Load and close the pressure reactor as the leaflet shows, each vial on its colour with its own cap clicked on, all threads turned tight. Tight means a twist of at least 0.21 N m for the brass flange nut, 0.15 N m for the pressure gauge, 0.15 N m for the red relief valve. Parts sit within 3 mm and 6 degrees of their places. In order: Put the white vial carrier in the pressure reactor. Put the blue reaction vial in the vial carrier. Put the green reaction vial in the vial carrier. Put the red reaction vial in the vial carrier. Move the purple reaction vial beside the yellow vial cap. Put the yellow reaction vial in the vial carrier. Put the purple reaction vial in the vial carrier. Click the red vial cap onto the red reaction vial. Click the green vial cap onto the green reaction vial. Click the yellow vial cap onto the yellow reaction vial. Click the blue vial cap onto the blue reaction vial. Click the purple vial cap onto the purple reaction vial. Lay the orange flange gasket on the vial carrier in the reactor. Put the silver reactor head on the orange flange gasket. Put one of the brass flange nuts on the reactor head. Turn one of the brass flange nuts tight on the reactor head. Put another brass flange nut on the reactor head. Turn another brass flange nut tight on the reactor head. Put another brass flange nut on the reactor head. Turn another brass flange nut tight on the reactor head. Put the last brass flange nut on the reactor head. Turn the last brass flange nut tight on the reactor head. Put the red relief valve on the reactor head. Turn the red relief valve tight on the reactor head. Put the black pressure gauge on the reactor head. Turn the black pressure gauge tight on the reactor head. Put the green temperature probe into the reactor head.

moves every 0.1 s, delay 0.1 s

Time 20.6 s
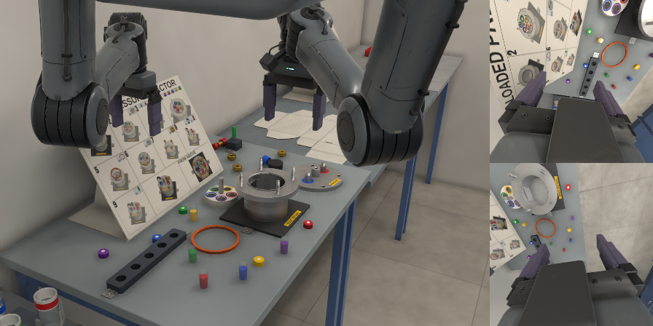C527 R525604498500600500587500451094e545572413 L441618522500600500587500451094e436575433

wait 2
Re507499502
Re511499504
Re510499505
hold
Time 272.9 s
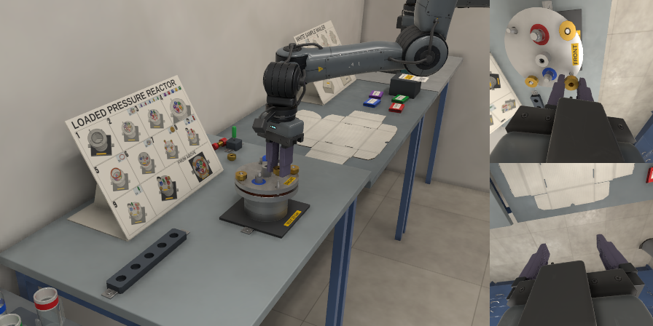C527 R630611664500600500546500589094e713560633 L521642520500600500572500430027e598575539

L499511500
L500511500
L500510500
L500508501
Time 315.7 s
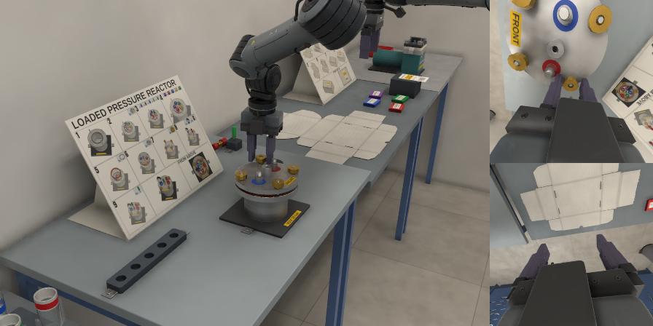C527 R601611672500600500546500589094e683560640 L512650552500600500404500526036e539548489

L499500500500448500500e517513503
L500500500500444500500
L501501500500444500500
L499500500500444501500e522515507
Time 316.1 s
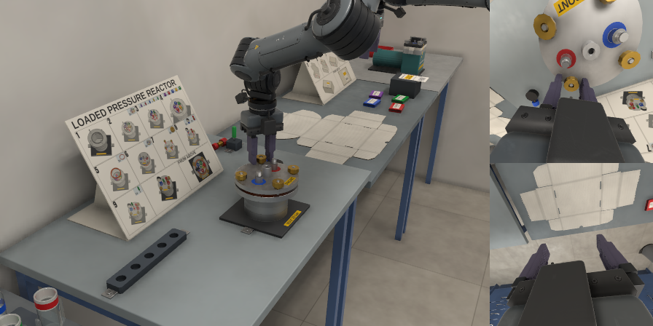C527 R601611672500600500547500589094e683560640 L512650552500600500414500450036e546553490

L499500500500444501500
L501500501500444500500
L500500500500444500500e525516514
L500500500500444500500
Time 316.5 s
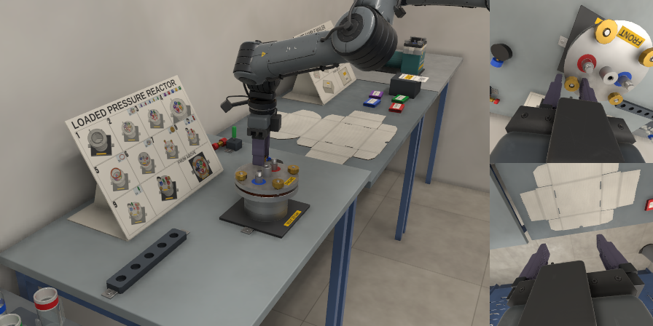C527 R601611672500600500546500589094e683560641 L512650552500600500472500404036e555560493

L501500500500444500500e529517520
L499500500499444500500
L500501500499444500500e531515526
L499500500500444501500
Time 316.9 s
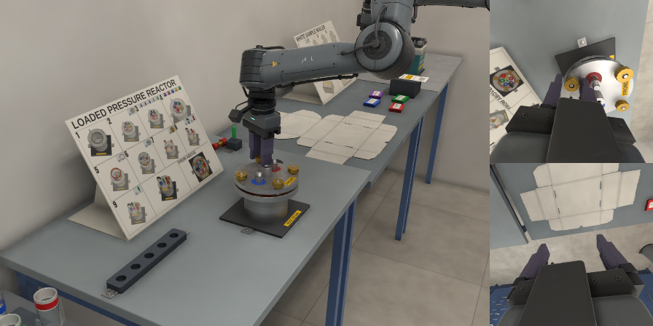C527 R601611672500600500546500589094e683560640 L511650552500600500564500423036e568567502

L501500500500444501500
L500500500500445501500e531511531
L500500500500445500500
L500500500500444500500
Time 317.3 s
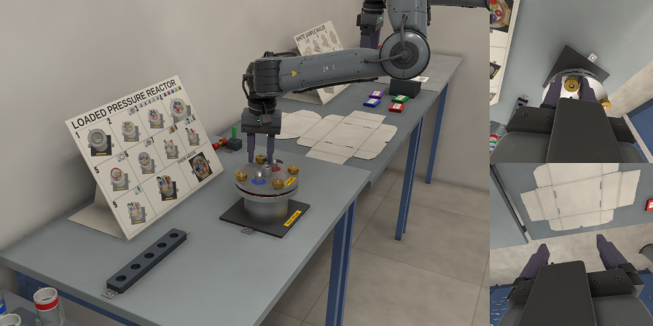C527 R601612672500600500547500589094e683560640 L512650551500600500600500499036e582573515

L499499501499444501500
L499499500499444501500
L500500500500444501500
L500500501500445501500
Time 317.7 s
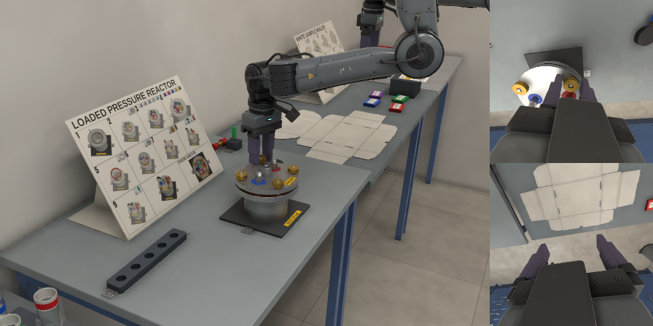C527 R601611672500600500546500589094e683560641 L512650552500600500565500576036e592574526

L500499500500445501500
L500500500500445501500
L500500500500445500500
L499499500500444500500
